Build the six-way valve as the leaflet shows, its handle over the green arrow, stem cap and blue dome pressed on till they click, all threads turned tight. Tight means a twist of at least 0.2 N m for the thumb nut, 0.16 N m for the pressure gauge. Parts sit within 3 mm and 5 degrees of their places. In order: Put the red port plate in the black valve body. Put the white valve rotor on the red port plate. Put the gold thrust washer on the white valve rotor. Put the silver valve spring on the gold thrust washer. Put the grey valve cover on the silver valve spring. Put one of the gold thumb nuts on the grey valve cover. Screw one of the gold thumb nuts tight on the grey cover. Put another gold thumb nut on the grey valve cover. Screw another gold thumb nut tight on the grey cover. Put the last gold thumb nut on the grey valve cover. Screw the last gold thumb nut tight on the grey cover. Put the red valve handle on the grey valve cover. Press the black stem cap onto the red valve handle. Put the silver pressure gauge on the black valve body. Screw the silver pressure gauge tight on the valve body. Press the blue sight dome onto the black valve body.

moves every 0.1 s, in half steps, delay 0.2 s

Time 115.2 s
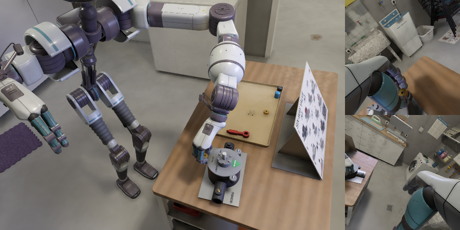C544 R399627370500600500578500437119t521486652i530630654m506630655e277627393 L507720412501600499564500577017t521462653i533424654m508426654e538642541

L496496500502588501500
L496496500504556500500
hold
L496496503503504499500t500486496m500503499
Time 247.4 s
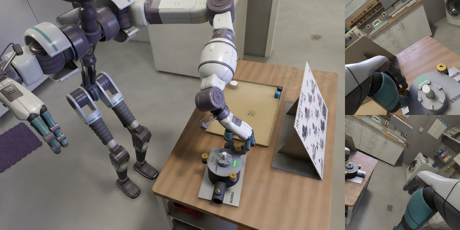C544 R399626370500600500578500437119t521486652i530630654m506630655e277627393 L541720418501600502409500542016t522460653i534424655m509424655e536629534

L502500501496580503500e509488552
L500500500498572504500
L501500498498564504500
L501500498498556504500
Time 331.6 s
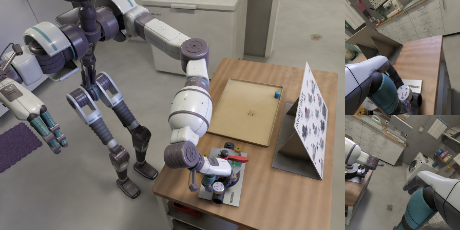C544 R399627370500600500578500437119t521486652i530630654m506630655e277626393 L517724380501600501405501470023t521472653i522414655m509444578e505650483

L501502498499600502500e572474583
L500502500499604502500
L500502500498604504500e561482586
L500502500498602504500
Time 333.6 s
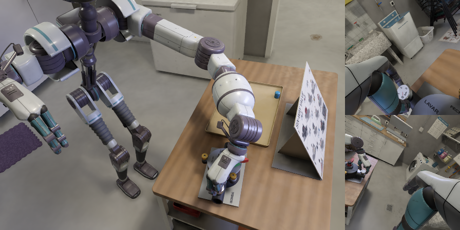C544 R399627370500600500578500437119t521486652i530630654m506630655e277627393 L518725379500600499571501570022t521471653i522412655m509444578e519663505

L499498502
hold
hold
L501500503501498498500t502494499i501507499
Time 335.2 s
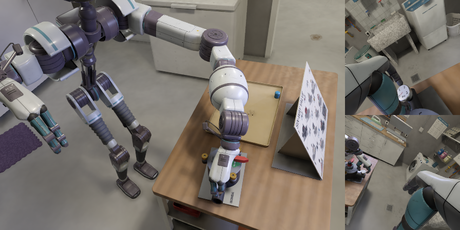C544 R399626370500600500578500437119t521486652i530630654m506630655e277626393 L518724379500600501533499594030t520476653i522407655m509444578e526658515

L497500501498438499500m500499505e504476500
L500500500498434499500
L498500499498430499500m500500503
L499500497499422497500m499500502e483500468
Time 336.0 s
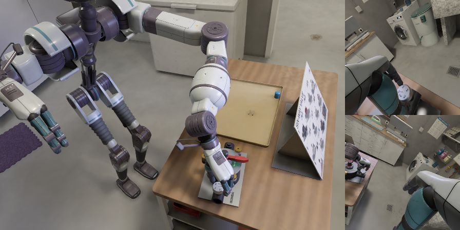C544 R399626370500600500578500437119t521486652i530630654m506630655e277626393 L518724379499600500434499575030t521477653i522407654m508446592e526650511

L497500496502388496500
L496500498502396496500e417518405
L494504499504424497500
L496504500504454497500
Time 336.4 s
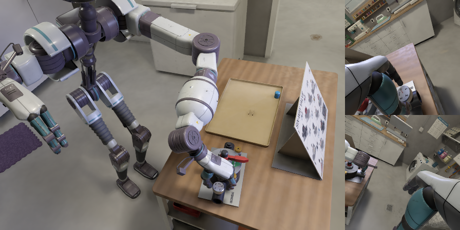C544 R399626370500600500578500437119t521486652i530630654m506630655e277627393 L518724379499600499400499507030t521477653i522407654m508446593e514654494

L497504501504480497500
hold
hold
hold
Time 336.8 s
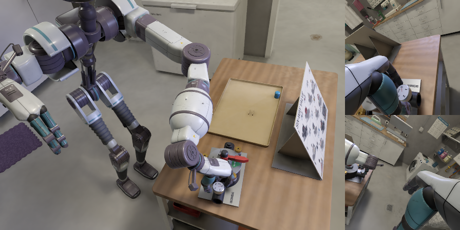C544 R399627370500600500578500437119t521486652i530630654m506630655e277626393 L517725379499600500405499469030t521477653i522407654m508446593e505657484

Lt500498500i500502500
L500500500500504500500t500496500i500504500
L500500500500506500500
L502500501500508500500t500496500i500504500
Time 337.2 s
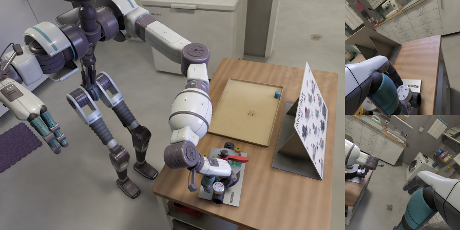C544 R399627370500600500578500437119t521486652i530630654m506630655e277626393 L517725379500600501405500469029t521476653i522408654m508446593e504656484

L500500500498516499500t500497500i500504500
L500500500498530499500t500501500i500499500
L500500500500562500500t500497500i500504500m500500499e552482552
L502500501499594502500t500492499i501509499m500500496
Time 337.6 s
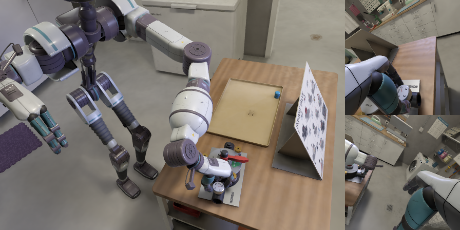C544 R399627370500600500578500437119t521486652i530630654m506630655e277626393 L517725379501600500402501478024t521473653i522411655m508446593e506656485

L501500503499612502500t501488498i502513498e581474596
L500500504499614502500m500500496
L498500504498612504500t501487497i502514497m500500496e561484591
L499500502498606504500m500500496e550478578
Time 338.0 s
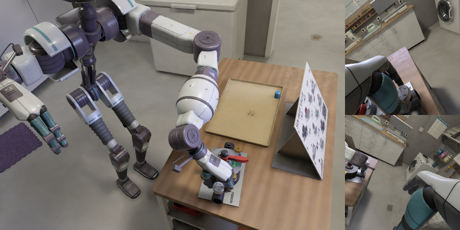C544 R399627370500600500578500437119t521486652i530630654m506630655e277626393 L517725379502600501409501542022t522471653i522412655m508446589e518652499

L499500502498594504500t500488498m500500496e535474559
L501500503498578504500t499488498m500500496
L499500502497568505500
L499500502500564504500m500500496e508504515
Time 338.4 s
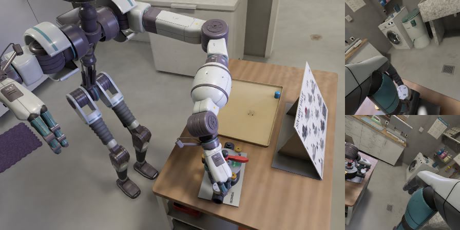C544 R399627370500600500578500437119t521486652i530630654m506630655e277627393 L517725379502600501452500588021t522470653i522412655m509446585e527647513

L500498500498562504500
L500498500498560504500
L500498500498560504500m500499498
L500498500501562503500
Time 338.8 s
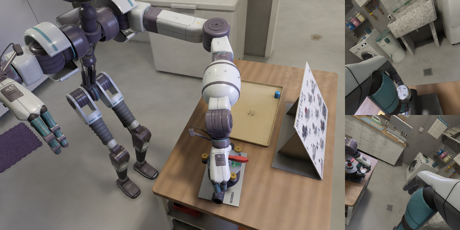C544 R399627370500600500578500437119t521486652i530630654m506630655e277627393 L517725379501600500497500600021t521470653i522412655m509446580e529648517

L499498497501564503500e473552470
L499498497500566500500e462566460
L500498500500568500500
L500498500500578500500
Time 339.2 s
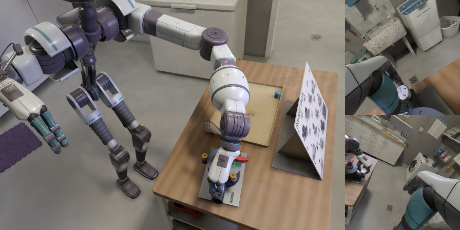C544 R399627370500600500578500437119t521486652i530630654m506630655e277627393 L517725379500600500545500589022t521471653i522412655m509445578e526656514

L501498498501586498500
L499498497503572499500
L499498497503538499500
hold
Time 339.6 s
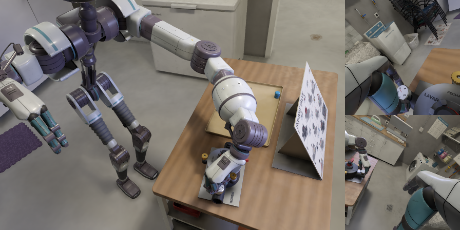C544 R399627370500600500578500437119t521486652i530630654m506630655e277627393 L517725379500600498585501552022t521471653i522412655m509445578e516663500

hold
hold
Lt501493499i501506499
L500498500500496500500t501500500i500501500
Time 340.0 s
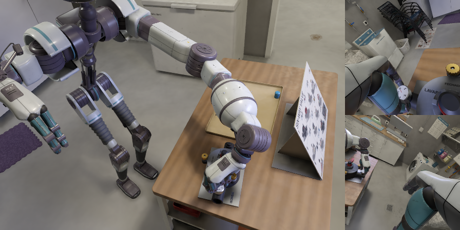C544 R399627370500600500578500437119t521486652i530630654m506630655e277627393 L517725379500600499590501544023t521472653i522413655m509445578e511661492

L500494500500486500500t500501500i500499500
L500494500500474500500
L501496503500452500500t500500499i500499500e548500563
L499500502500430500500t500501500i500499500
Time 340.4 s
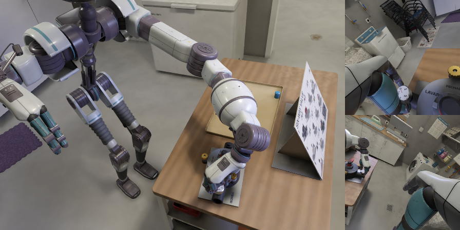C544 R399627370500600500578500437119t521486652i530630654m506630655e277627393 L517725379500600500587500549025t522474654i522412655m509445578e512662494

L501500503499420502500t500504500i499496500e560492588
L499500502496424503500t500504500i499496499
L499500502497430501500i499497500m500501502
L497500501497434501500t501500500i500499500m500501507
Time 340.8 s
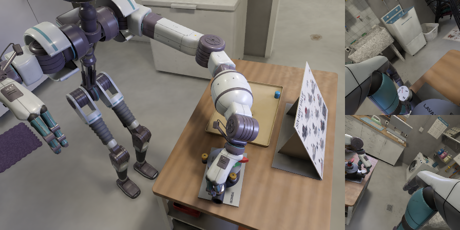C544 R399627370500600500578500437119t521486652i530630654m506630655e277627393 L517724379501600501560499580028t521475653i522410655m509445578e522661507

L499500502497436501500m500502509e524454531
L499502502498438499500t500499500m500500508
L500500500498438499500m500500506e511456506
L499504502500438500500m500499505
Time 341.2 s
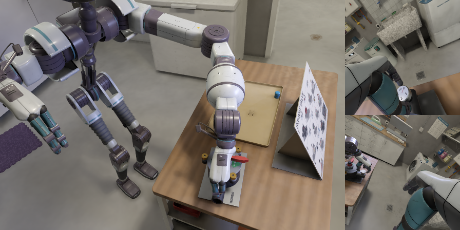C544 R399627370500600500578500437119t521486652i530630654m506630655e277627393 L517724379500600500511500599030t522477653i522407655m509446586e528655517

L502502501500434500500
L500500500501430498500m500500502
L499500497499422497500m500500501e483500468
L499500497502410496500m500500501
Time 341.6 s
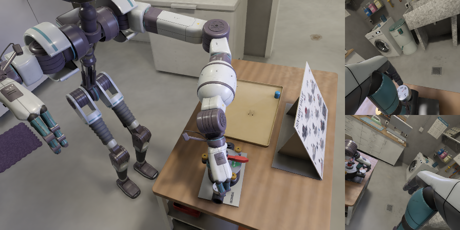C544 R399627370500600500578500437119t521486652i530630654m506630655e277627393 L517724379499600500472500596030t521477653i522407655m509446591e529649517

L501500498502398496500e458506429
L498502499502392496500
L499500497502388496500e433514404
L498500499504386497500
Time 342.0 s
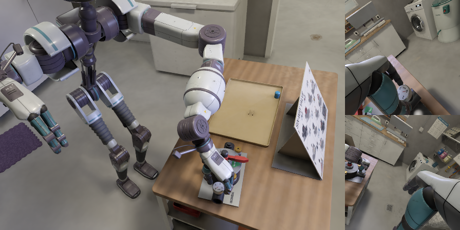C544 R399627370500600500578500437119t521486652i530630654m506630655e277626393 L517724379499600499416500554030t521477653i522407655m509446592e524650508

L498500499505394498500e414518401
L497506501505420498500
L497506501505450496500
L498506504504478497500
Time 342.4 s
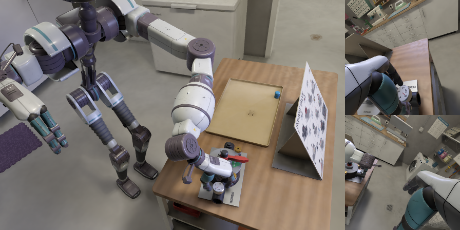C544 R399627370500600500578500437119t521486652i530630654m506630655e277627393 L517724379499600498402499481030t521477653i522407655m509446592e510654490

L499502502
hold
L500500500503500499500
L500500500
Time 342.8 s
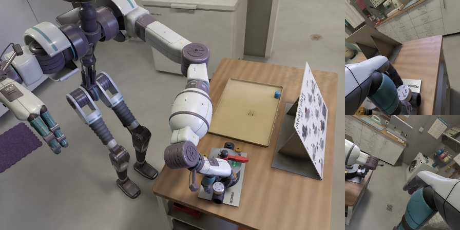C544 R399627370500600500578500437119t521486652i530630654m506630655e277626393 L517725379500600499406500467030t521477653i522407655m509446592e504656484

hold
Lt500498500i500502500
L500500500500502500500t500495500i500505500
L500500500500504500500
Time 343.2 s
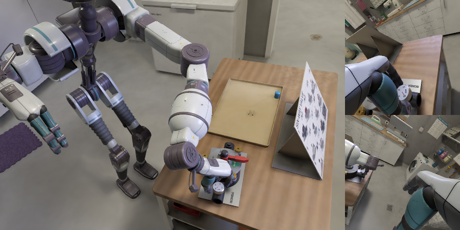C544 R399627370500600500578500437119t521486652i530630654m506630655e277626393 L517725379500600501406501467030t521477653i522407655m509446592e504656483

L500500500500506500500t500496500i501505500
L500500500500508500500t500501500i500501500
L500500500500516500500t500496499i501506499m500500499
L500500500500532500500t500491498i501510498m500500496
